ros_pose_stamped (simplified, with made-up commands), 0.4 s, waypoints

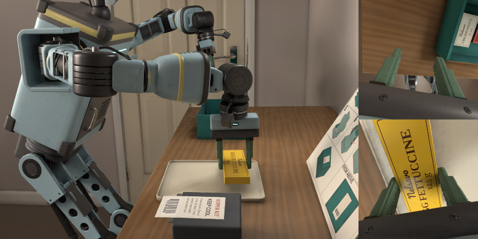R 567 -412 43, 1 0 -100, -100 -8 -1, 56. L 467 247 178, 17 -17 -97, -5 -98 17, 50. Base. Camera 584 -1270 390, -17 95 -26, 99 16 -5
right_pose: {position: {x: 0.5670, y: -0.4119, z: 0.0434}, orientation: {x: -0.736, y: 0.677, z: -0.003, w: 0.003}}
right_gripper: {position: 0.0564}
left_pose: {position: {x: 0.4670, y: 0.2469, z: 0.1784}, orientation: {x: 0.992, y: -0.016, z: 0.089, w: 0.086}}
left_gripper: {position: 0.0496}
base: {forward: 0.0000, left: 0.0000, turn_left: 0.000}

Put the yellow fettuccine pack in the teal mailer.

right_pose: {position: {x: 0.5460, y: -0.3444, z: 0.1034}, orientation: {x: -0.732, y: 0.681, z: -0.001, w: -0.001}}
right_gripper: {position: 0.0530}
left_pose: {position: {x: 0.4663, y: 0.2480, z: 0.1790}, orientation: {x: 0.992, y: -0.016, z: 0.094, w: 0.083}}
base: {forward: 0.0001, left: 0.0002, turn_left: 0.000}
